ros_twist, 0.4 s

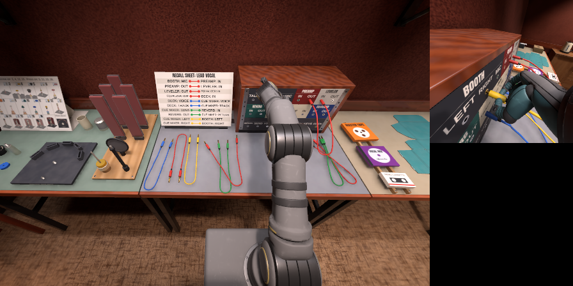R 693 -141 220, 59 0 -81, 0 -100 0, 1, tips 15 28 90, 15 47 92, 5 37 54. Base. Head 0 49. Camera 18 158 710, 66 0 -75, 0 -100 0

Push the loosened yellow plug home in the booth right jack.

twist: {linear: {x: 0.014, y: -0.001, z: 0.001}, angular: {x: 0.00, y: 0.00, z: 0.00}}
gripper: {position: 0.000}
thumb: {thumb_x: 0.001, thumb_y: 0.004, thumb_z: -0.002}
index: {index_x: 0.001, index_y: -0.002, index_z: -0.002}
middle: {middle_x: 0.000, middle_y: 0.000, middle_z: 0.000}
cmd_vel: {linear: {x: 0.000, y: 0.000}, angular: {z: 0.000}}
head: {pan: 0.00, tilt: 0.00}
